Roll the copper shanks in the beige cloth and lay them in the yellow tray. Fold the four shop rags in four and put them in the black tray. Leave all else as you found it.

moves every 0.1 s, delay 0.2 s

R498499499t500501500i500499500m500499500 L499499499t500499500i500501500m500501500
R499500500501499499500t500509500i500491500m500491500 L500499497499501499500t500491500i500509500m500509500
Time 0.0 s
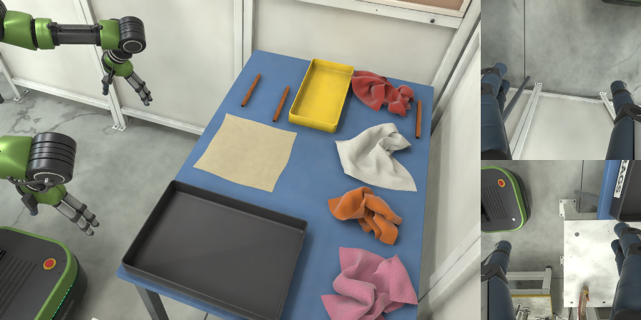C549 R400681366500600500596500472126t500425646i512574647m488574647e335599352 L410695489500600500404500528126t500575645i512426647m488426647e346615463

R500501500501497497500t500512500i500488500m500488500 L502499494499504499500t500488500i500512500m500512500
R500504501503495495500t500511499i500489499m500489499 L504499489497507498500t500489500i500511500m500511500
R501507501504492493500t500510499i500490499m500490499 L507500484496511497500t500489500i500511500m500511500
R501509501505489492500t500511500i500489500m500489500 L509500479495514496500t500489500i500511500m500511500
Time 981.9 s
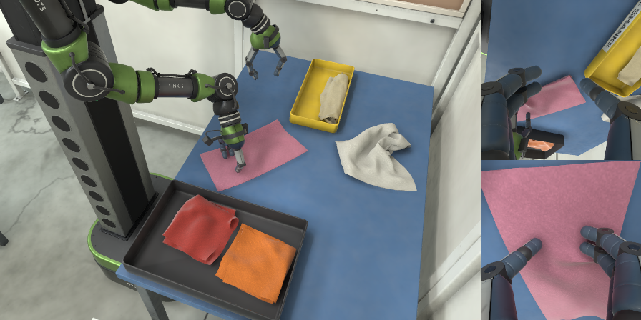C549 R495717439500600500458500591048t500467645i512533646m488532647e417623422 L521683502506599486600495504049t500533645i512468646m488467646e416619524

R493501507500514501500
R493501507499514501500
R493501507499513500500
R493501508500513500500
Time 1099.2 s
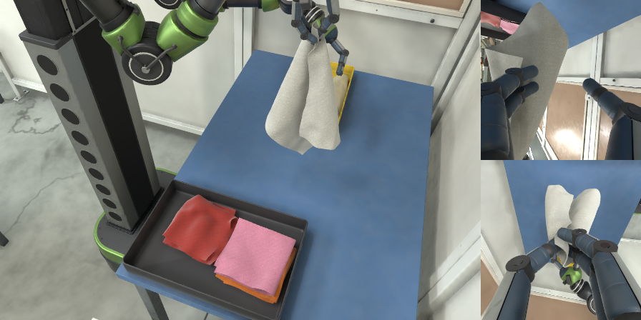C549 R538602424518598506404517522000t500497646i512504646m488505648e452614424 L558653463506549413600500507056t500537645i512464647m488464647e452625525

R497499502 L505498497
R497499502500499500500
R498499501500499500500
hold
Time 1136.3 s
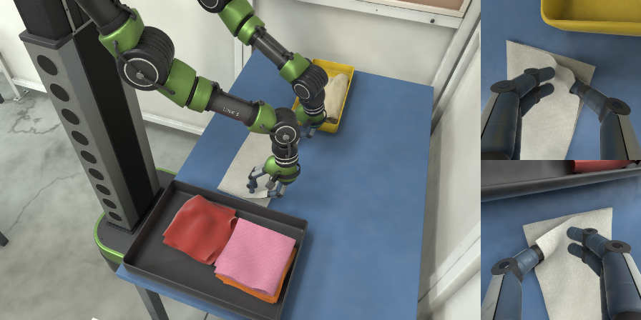C549 R513715410453588505421455542015t500483646i512516647m488516646e451614420 L541715467463588529585545472015t500517646i512484646m488484646e486614500

hold
hold
R499500500499500498500 L499499500499500498500
R499500500499500495500 L499499500497500495500
R498499501497499491500 L498499501495500491500
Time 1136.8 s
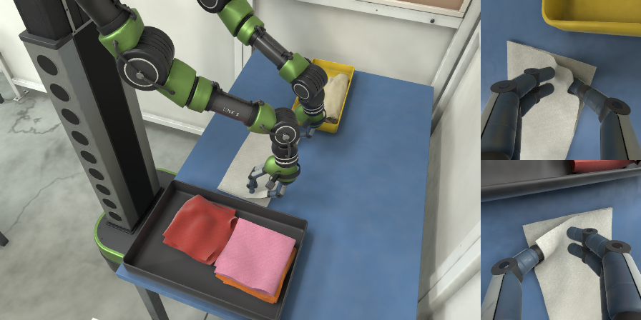C549 R513715410453588505421455542015t500483646i512516647m488516646e451614420 L541715468463588529585545472015t500517646i512484646m488484646e486614500

R498498501496499487500 L497499502494500488500
R496499501496499485500 L496498502493499487500
R496499501496500484500 L496498502493499486500
R497499501496500484500 L496499502492499486500
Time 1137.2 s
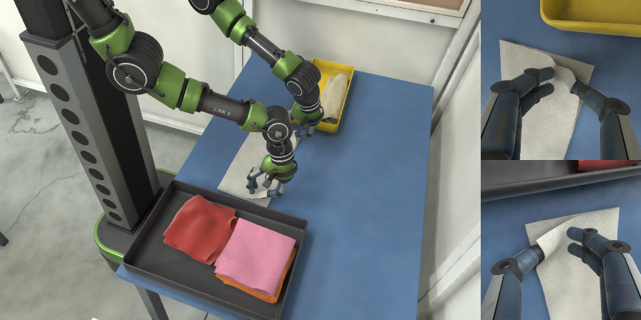C549 R514715410462592502417465542015t500483646i512516647m488516646e444617421 L541715468472593524589535470015t500517646i512484646m488484646e480618505

R498499501496500484500 L497499501492500485500
R498499501496499484500 L497500501492500485500
R497500501496499484500 L497500501493500485500
R496500501495499484500 L497500502493500486500
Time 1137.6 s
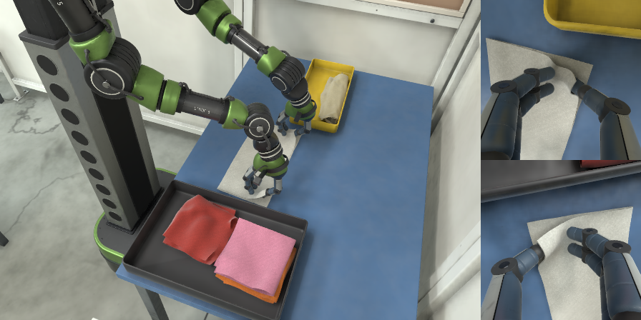C549 R513715410479598498412482543015t500483646i512516647m488516646e432621423 L540715468487598516593518468015t500517646i512484646m488484646e469622512

R496500501495500484500 L497500502492500485500
R497500501495500484500 L497500502492499485500
R498500501496500484500 L497500501492499486500
R498500501497499486500 L498500501494500488500
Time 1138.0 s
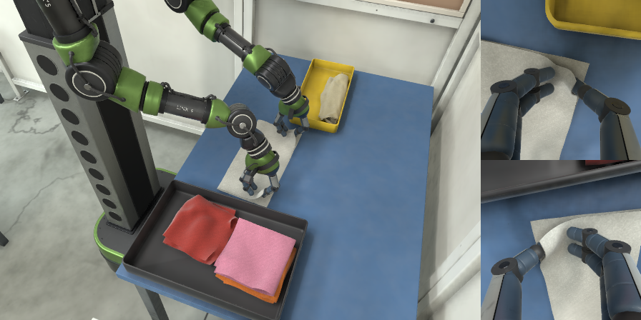C549 R513715410497600492410500543015t500483646i512516647m488516646e421624424 L540715468503600507595500468015t500517646i512484646m488485646e461624518

R498500501497499489500 L498499500495500490500
hold
hold
L499500501499500499500
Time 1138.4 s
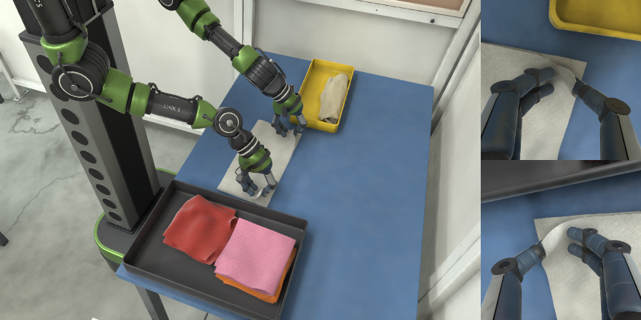C549 R513715410512599488411516542015t500483646i512516647m488516646e413624424 L540715468517599500594484469015t500517646i512484646m488485646e454624523

R499500500500500499500
hold
hold
hold
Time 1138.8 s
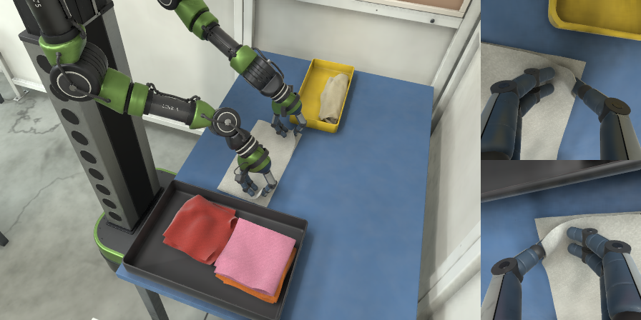C549 R513715410513598488411517542015t500483646i512516647m488516646e413624424 L540715468518598499593483469015t500517646i512484646m488485646e454624523

R500499500499500498500t500496500i500504500m500504500 L500500500500500497500t500504500i500496500m500496500
R501499500499500497500t500487500i500512500m500513500 L501501499499500496500t500513500i500487500m500487500
R501499500499500497500t500484500i500516500m500516500 L501501499499500496500t500516500i500484500m500484500
R502499499499500498500 L502500499
R502499499 L503499499
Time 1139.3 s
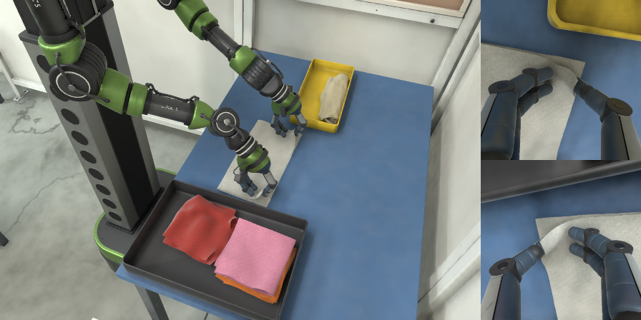C549 R513715410515598487411519542024t500479646i512520647m488520647e412624424 L540715468520598499593481469024t500521646i512480646m488480647e454624523

R503499498 L503499499i500496500m500495500
R503499498i500502500m500502500 L503499499m500495501
R503499498 L503499499i500498501
R503499499 L503499499
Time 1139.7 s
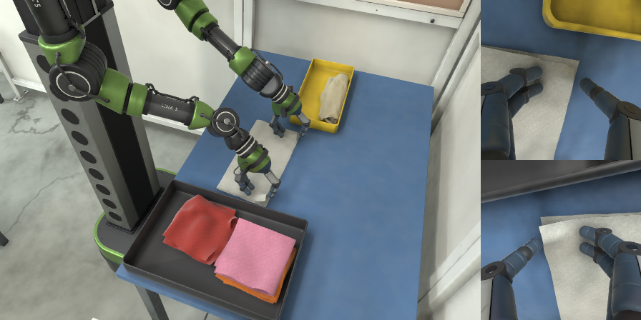C549 R514715410516598487412521542047t500467646i512531647m488531646e413624424 L541715468521598499593479469047t500533646i512469646m488469646e454624523

R503499499 L503499499i500499500m500498500
R503498499 L503499499
R503498498 L504499499
Li500501500
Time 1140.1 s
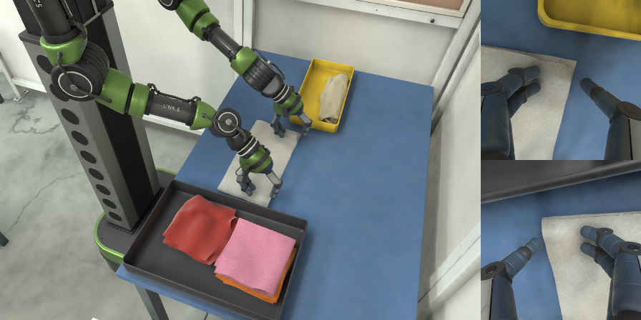C549 R515715409516598487412521542049t500467646i512532647m488533646e414624424 L542715467521598498593479469050t500533646i512466647m488466647e455624523

Lm500501500
hold
Li500501500m500502500
hold
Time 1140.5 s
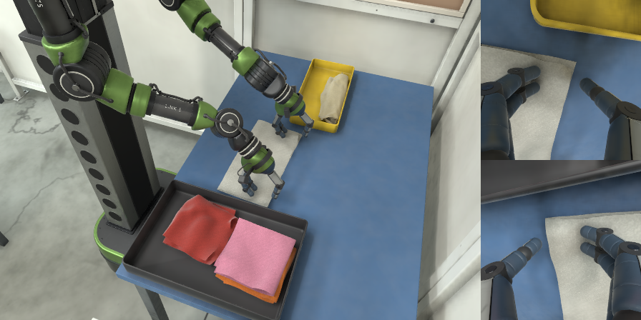C549 R516715409516598486412521542049t500467646i512532647m488533646e414624424 L543715467521598499593479469050t500533646i512467647m488466647e456624522

hold
hold
R499497501 L499493500
R499494501 L499486501
R499489501 L498477502
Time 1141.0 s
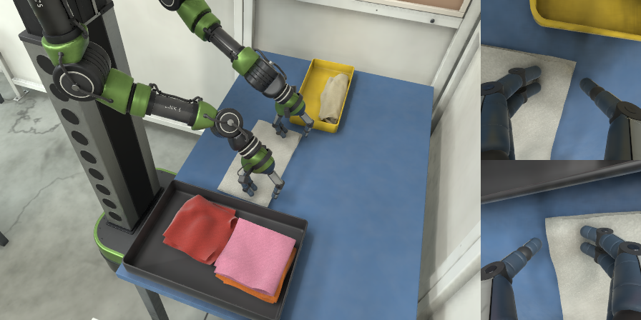C549 R516715409516598486412521542049t500467646i512532647m488533646e414624424 L543715467521598498593479469049t500533646i512467647m488467647e456624522

R499486501 L496472505499499501500
R499484502 L491471511498497502500
R498485504 L487472516497495503500
R496488505501499501500 L483475521497493504500
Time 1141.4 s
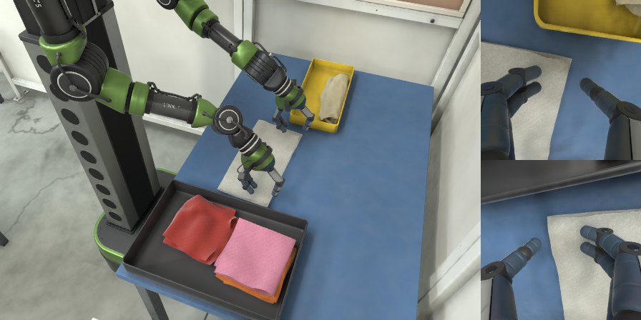C549 R516712409516598487412521542049t500467646i512532647m488533646e413624424 L543708468521598498593479470049t500533646i512467647m488467647e453624524

R495490507502498502500 L482476523496492504500
R494492508503496503500 L481477525496492504500
R494493510503496504500 L480478526496492504500
R494495511503495504500 L480478526496492505500
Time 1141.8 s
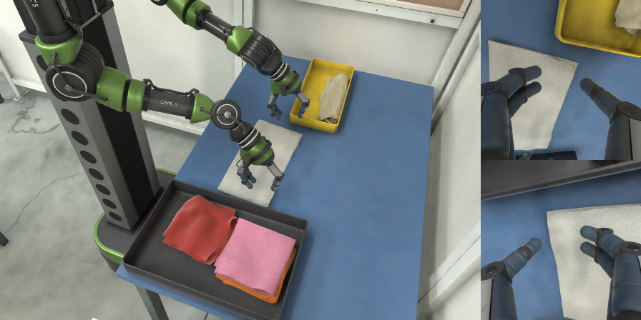C549 R515708410515598488411519541049t500467646i512532647m488533646e411624424 L538700474517598496596482478049t500533646i512467647m488467647e446624530

R493496512503495504500 L480479526496492505500
R493496512503495504500 L481480527496492505500
R492496512503496504500 L481482529496492504500
R492496512503496504500 L482483531497493504500
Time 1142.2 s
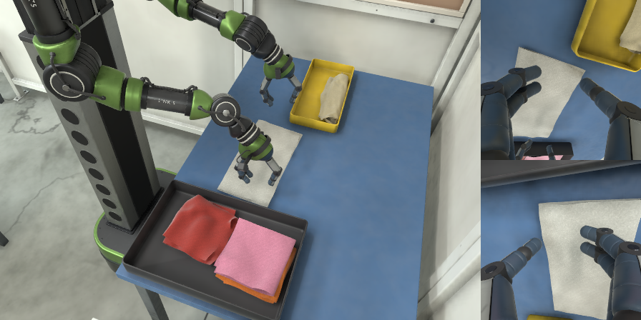C549 R513706414512599492408514537049t500467646i512532647m488533646e409625424 L532693483513599492598486487049t500533646i512467647m488467647e437623535

R492496512503496504500 L482485532497493504500
R493497512503496504500 L483485532497493504500
R493497511503496504500 L483486531497493504500
R494497510502496503500 L486488527498494503500
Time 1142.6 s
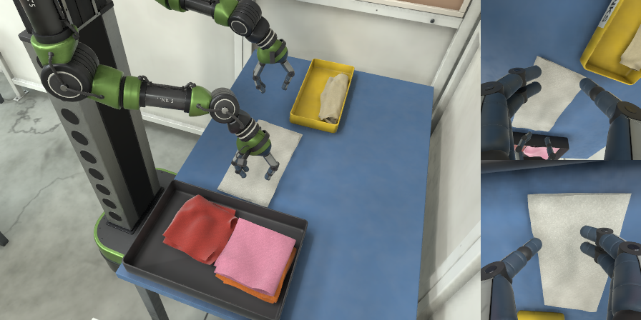C549 R511705418507600496406508533049t500467646i512532647m488533646e408625424 L526687493509599489599491496049t500533646i512467647m488467647e428621538

R495497508502497503500 L489491521498495502500
L492494513
R498499502501499501500
hold
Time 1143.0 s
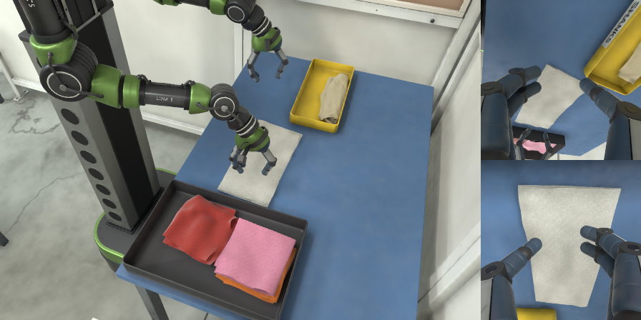C549 R509704421504600498404504529049t500467646i512532647m488533646e407625424 L522684501506599486600494503049t500533646i512467647m488467647e421619537

L499499501
hold
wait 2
R499503502
R499508504500499500500
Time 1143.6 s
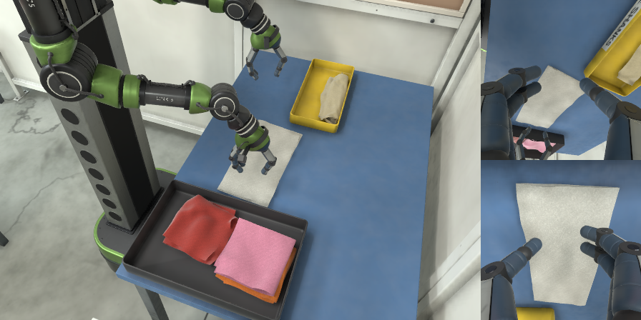C549 R509704422503600499404503529049t500467646i512532647m488533646e407625424 L521683502506599486600494503049t500533646i512467647m488467647e419618536

R500514506500499501500
R500518507500498501500
R500521509501498502500
R500522509
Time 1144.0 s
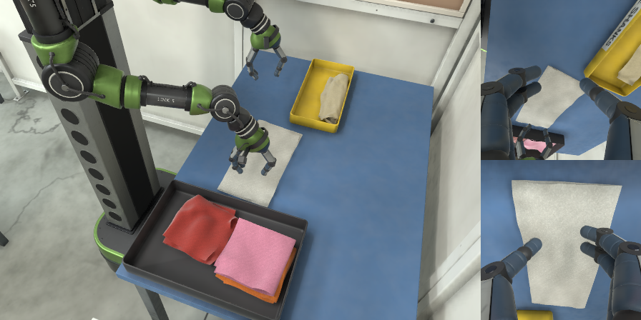C549 R509707423503600499404503528049t500467646i512532647m488533646e408625424 L521683502506599486600494503049t500533646i512467647m488467647e419618536

R500519508501498501500
R500515506
R499509504500499501500 L499500500
R500504502
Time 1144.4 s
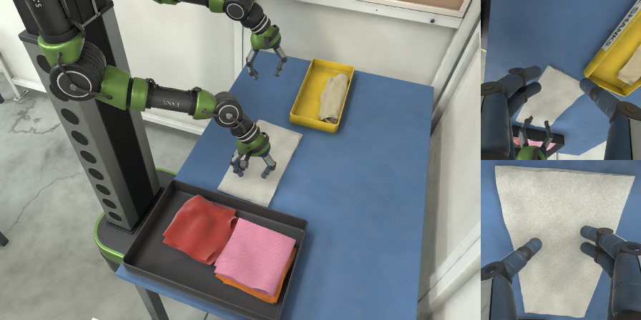C549 R509714425501600500403501526049t500467646i512532647m488533646e412624424 L521683502506599486600494503049t500533646i512467647m488467647e419618536

hold
hold
hold
hold
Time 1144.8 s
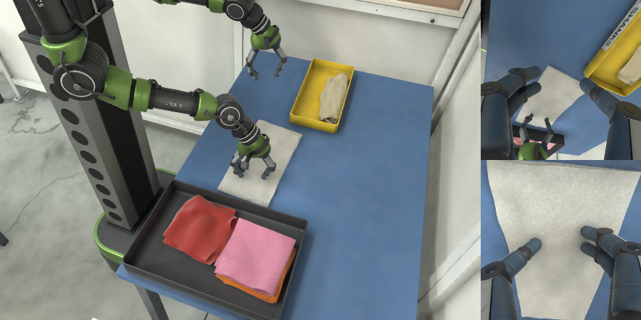C549 R509716426500600500403500525049t500467646i512532647m488533646e414624424 L521683502506599486600494503049t500533646i512467647m488467647e419618536

R499500500
R499501500
R499502500
hold
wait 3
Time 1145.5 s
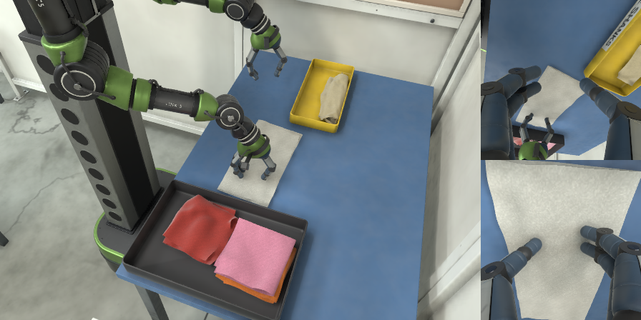C549 R509716426500600500403500525049t500467646i512532647m488533646e414624424 L521683502506599486600494503049t500533646i512467647m488467647e419618536

R497500501500502500500
R495501502500504500500
R492502504500507500500
R490502506500510499500
R489502507500511499500
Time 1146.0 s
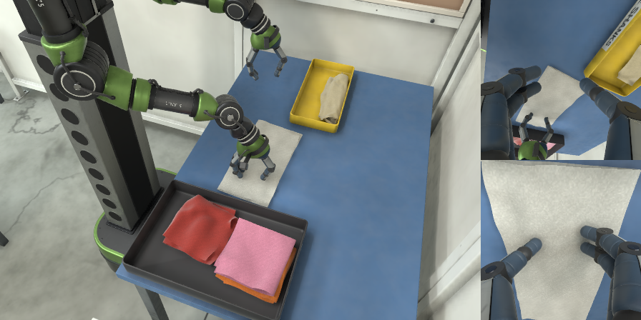C549 R509717426500600500404500528049t500467646i512532647m488533646e414624424 L521683502506599486600494503049t500533646i512467647m488467647e419618536

R489502507500512500500
R488502506500512500500m500500501
R488501506500513500500
R488501506500513500500m500501501
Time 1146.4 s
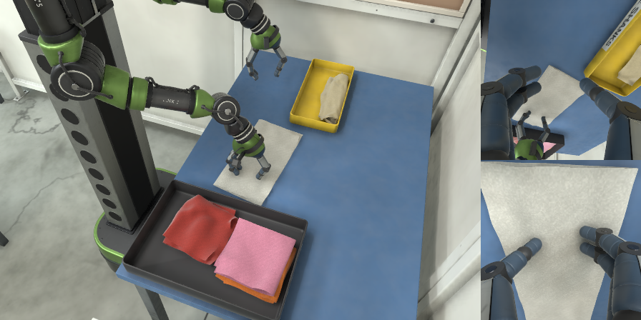C549 R506717429500600500408500539048t500467646i512531646m488532646e412624424 L521683502506599486600494503049t500533646i512467647m488467647e419618536

R488501507500513500500
R488502507500512500500m500503501
R489501507500512500500i500502501
R489501506500512500500
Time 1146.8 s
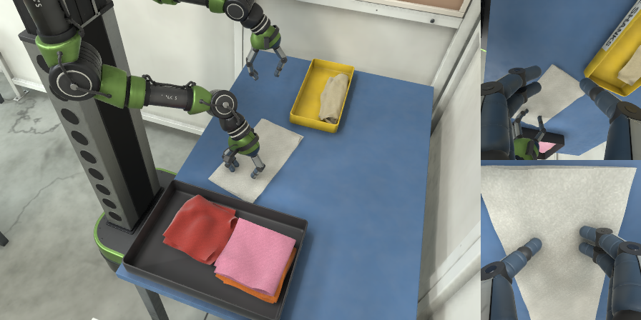C549 R502717431500600500415500552047t500467646i512531646m488530646e411624424 L521683502506599486600494503049t500533646i512467647m488467647e419618536

R490501506500513500500m500504501
R491502506500513500500
R492501506500513500500
R493501507499512500500i500503501
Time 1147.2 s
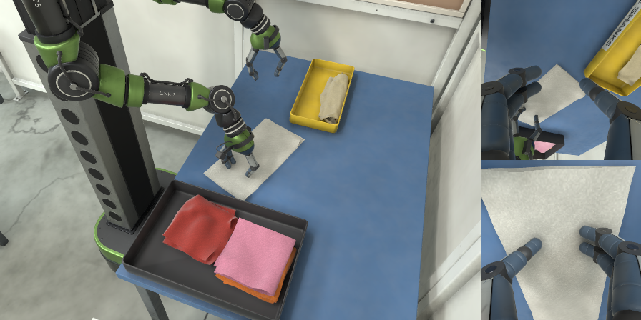C549 R499717433500600500423500563048t500467646i512531647m488531647e410624424 L521683502506599486600494503049t500533646i512467647m488467647e419618536

R494501507499512500500
R494501507499512500500m500503500
R494501506500513500500
R494501506500513500500
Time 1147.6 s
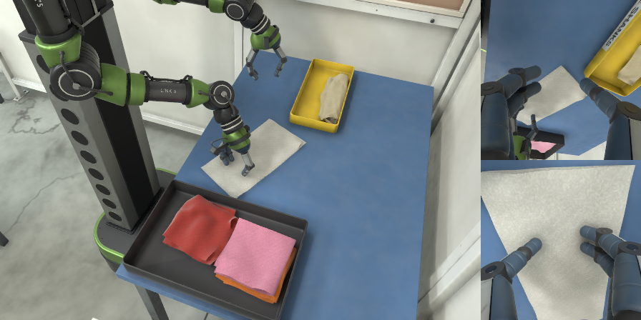C549 R497717435500600500432500573049t500467646i512532647m488532647e410624425 L521683502506599486600494503049t500533646i512467647m488467647e419618536

R494501506500513500500i500502500
R495501507500512500500
R495501507500512500500m500500501
R495501507500512500500m500499500
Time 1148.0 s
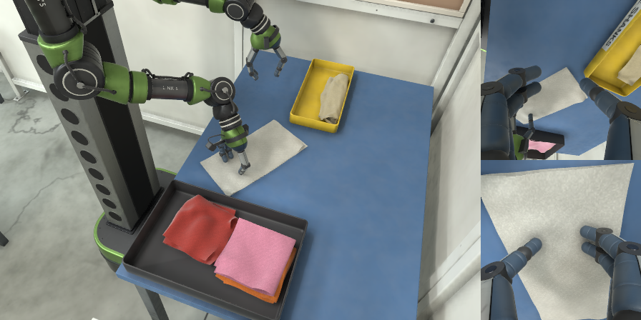C549 R496717437500600500443500582049t500467646i512532647m488534647e412624425 L521683502506599486600494503049t500533646i512467647m488467647e419618536

R494501507500513500500
R494501506500513500500
R494501506499513500500
R495501506499512500500
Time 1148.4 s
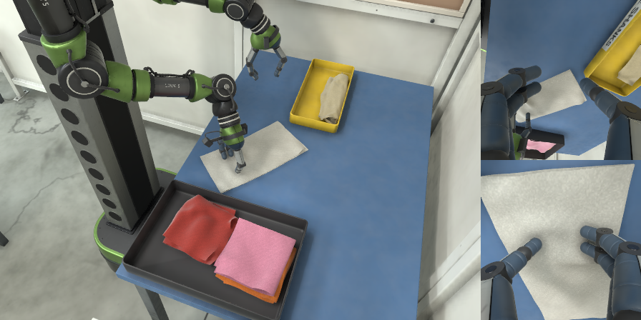C549 R494717439500600500455500589049t500467646i512532647m488532647e413624426 L521683502506599486600494503049t500533646i512467647m488467647e419618536

R495501507500512500500
R495501507500512500500
R494501507500513500500
R494501507500513501500
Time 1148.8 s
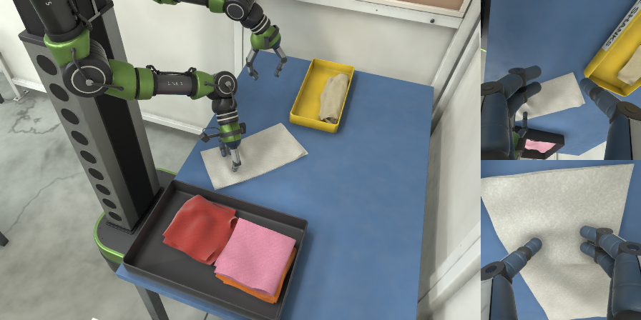C549 R493717441501600500468500595048t500467646i512532646m488532646e415624427 L521683502506599486600494503049t500533646i512467647m488467647e419618536

R494501507500512501500
R494501507500512501500
R493501507500512500500
R493501508500513500500i500503501
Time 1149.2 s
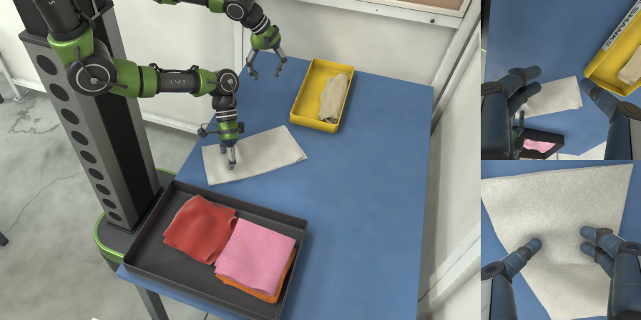C549 R492717443500600500481500598048t500467646i512532646m488532646e417624428 L521683502506599486600494503049t500533646i512467647m488467647e419618536

R493501508500513500500
R493501509500512500500
R493501509500512501500
R493501509500512501500m500501501
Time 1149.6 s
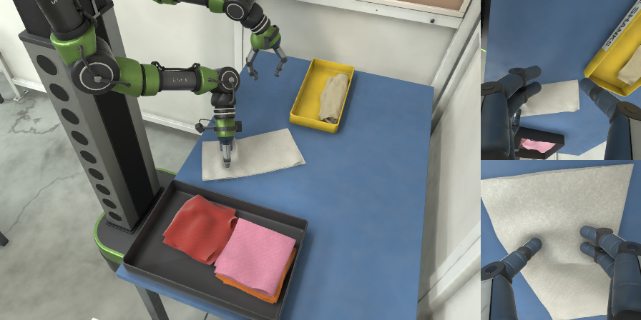C549 R490717445501600500495500600048t500467646i512532647m488532646e418624429 L521683502506599486600494503049t500533646i512467647m488467647e419618536

R493501509500513501500
R493501509500513500500
R493502509500512500500
R492501509500512500500i500502500
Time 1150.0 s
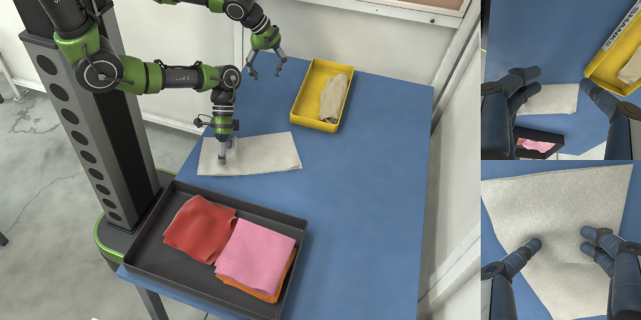C549 R488717448500600500509500600049t500467646i512533647m488532647e420624430 L521683502506599486600494503049t500533646i512467647m488467647e419618536

R492501509500512501500m500501500
R493501508500511501500
R495501506500508501500
hold
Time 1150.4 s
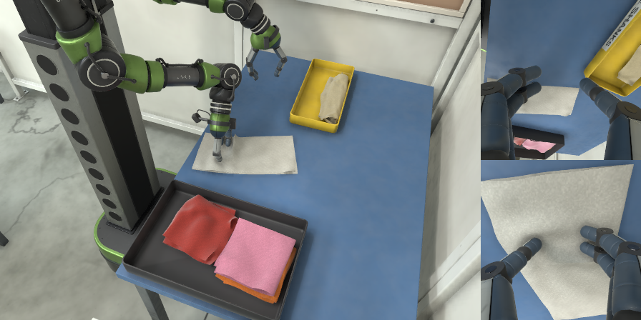C549 R486717451501600500523500597049t500467646i512533647m488532647e421623431 L521683502506599486600494503049t500533646i512467647m488467647e419618536

hold
R498501501500501500500
hold
hold
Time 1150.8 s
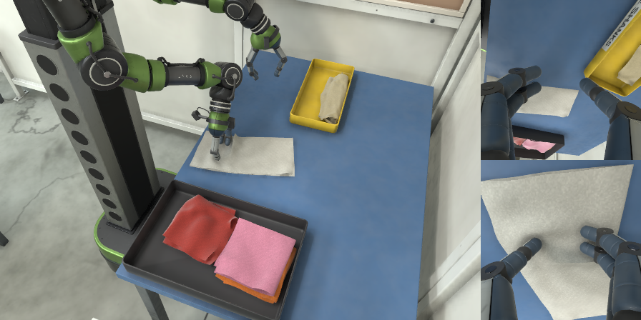C549 R485717452500600500528500596049t500467646i512533647m488532647e422623432 L521683502506599486600494503049t500533646i512467647m488467647e419618536

hold
R498501502
R497501505i500501500
R496501510
R495501515500500501500
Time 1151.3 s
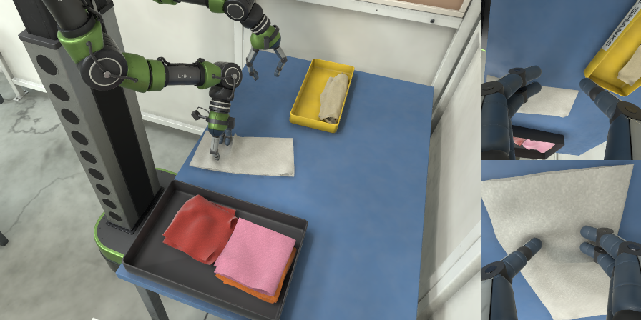C549 R485717452501600500529500596049t500467646i512533647m488532647e422623432 L521683502506599486600494503049t500533646i512467647m488467647e419618536

R494501518m500502500
R492501520t500500499
R491501520
R489501519500501501500
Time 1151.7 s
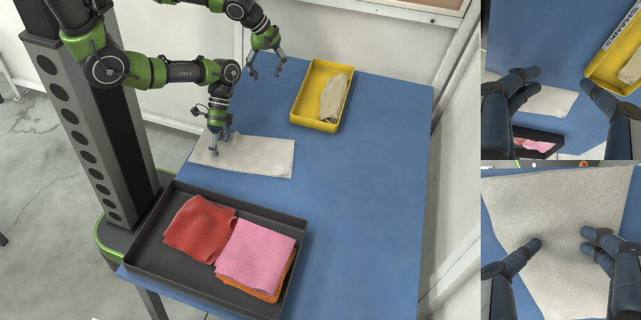C549 R484717457500600500529500596048t500467646i512532646m488532646e423623433 L521683502506599486600494503049t500533646i512467647m488467647e419618536

R488501518500503501500t500500501
R486501517500504501500t500500501
R486501515500505500500i500501501
R487501512500504500500
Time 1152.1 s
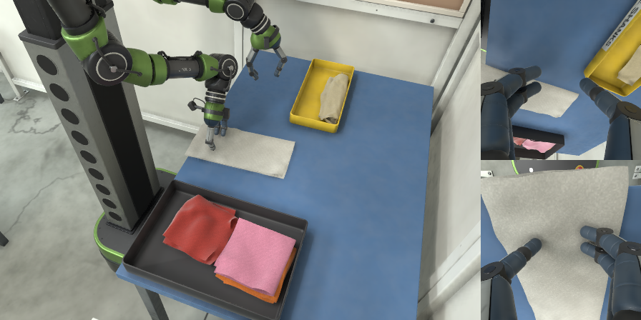C549 R481717463500600499531501595049t500467645i512532646m488533646e424623435 L521683502506599486600494503049t500533646i512467647m488467647e419618536

R490501508
R494501505501502501500i500502501m500500501
hold
hold
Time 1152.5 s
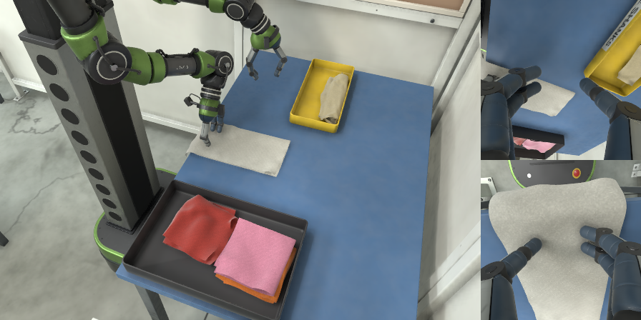C549 R478717466500600499535501594049t500467646i512532647m488533646e423623436 L521683502506599486600494503049t500533646i512467647m488467647e419618536

hold
Ri500502500
R498502500
R496502501
R495501502t500500499m500500499
R493501502
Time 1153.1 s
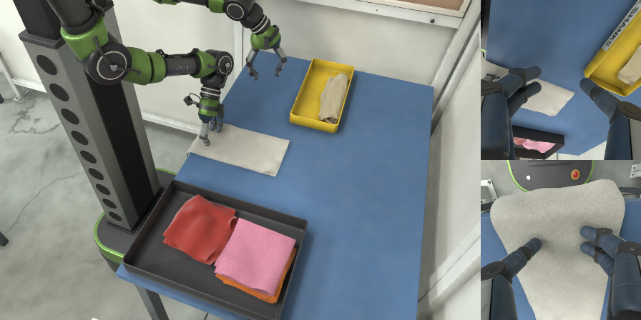C549 R477717467500600500536500593049t500467646i512532647m488533647e423623436 L521683502506599486600494503049t500533646i512467647m488467647e419618536

R493501502
Ri500501500
Rt500500501
hold
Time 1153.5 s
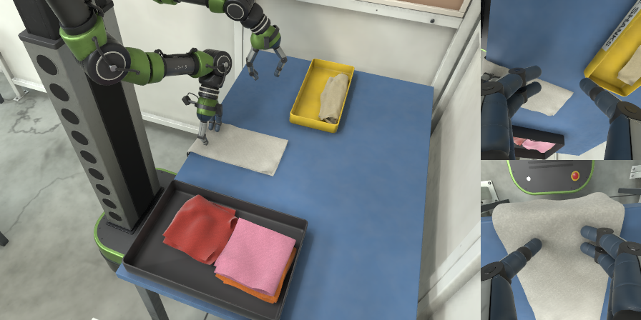C549 R476717468500600500536500593049t500467645i512533647m488533646e422623435 L521683502506599486600494503049t500533646i512467647m488467647e419618536

R498501500
hold
hold
Rt500499500
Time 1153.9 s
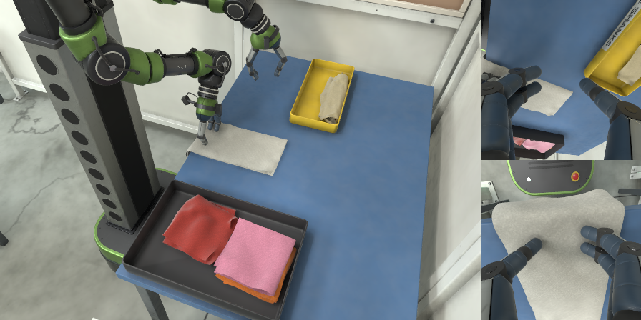C549 R475717468500600500536500593049t500467646i512533647m488533646e422623435 L521683502506599486600494503049t500533646i512467647m488467647e419618536

Ri500500501
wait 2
R498500499t500498500i500501500m500501501 Lt500501500i500499500
R499493499500498500500t500493500i500507500m500506501 L497500498500501499500t500506500i500494500m500495500
R500485499499496500500t500492500i500508500 L495501496500501497500
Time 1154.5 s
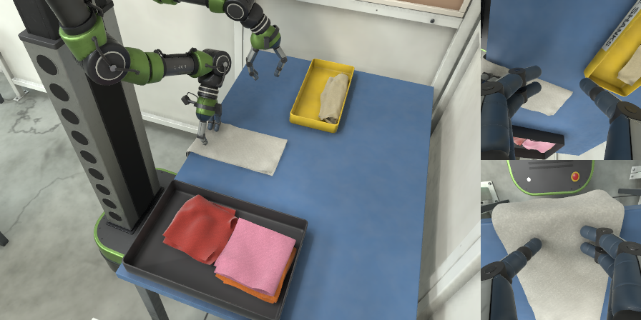C549 R475717468500600500536500593049t500467646i512532647m488533646e422623435 L521683502506599486600494503049t500533646i512467647m488467647e419618536

R501476498498493499500t500495500m500504500 L492503494499502495500
R501472497497490498500t500499500i500502500 L489504492498503493500
R500476495495487496500i500499500 L487505491498504492500
R499483494493485495500t500501500 L486505490498505491500m500499500
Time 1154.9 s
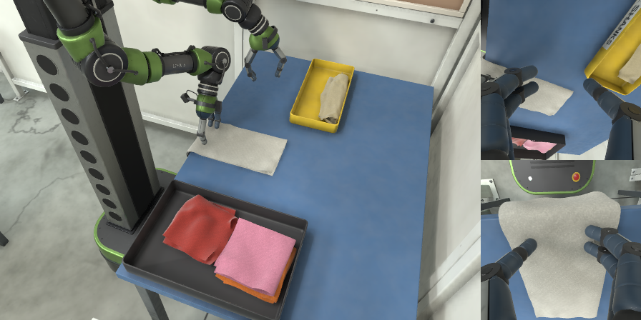C549 R476713467500600500532501595062t500460646i512539647m488538647e420623434 L520684501508599486600492502059t500538646i512462647m488463647e418617538

R499490493491484494500 L487505489498505490500
R499494492490484493500 L487506489498505490500
R499496492491484493500 L487506489498504491500
R499497492491484493500 L486506489498504491500
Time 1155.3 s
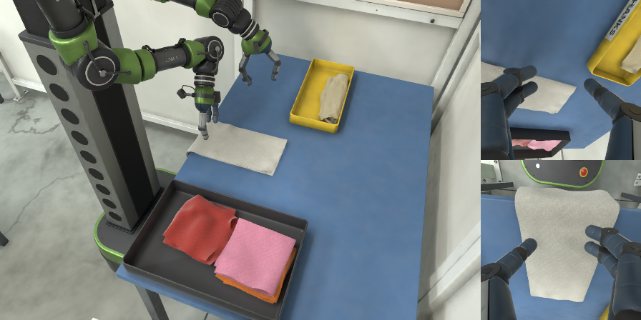C549 R476707465505600493517506598061t500460646i512539647m488538647e416624431 L517686498517597483598482498060t500539646i512462647m488462647e414615543

R498497491491485493500 L486506489498504491500
R499497492490485493500 L486506489498505491500
R499497492490484493500 L487506489498505491500
R499498491490484493500 L487506489498505491500
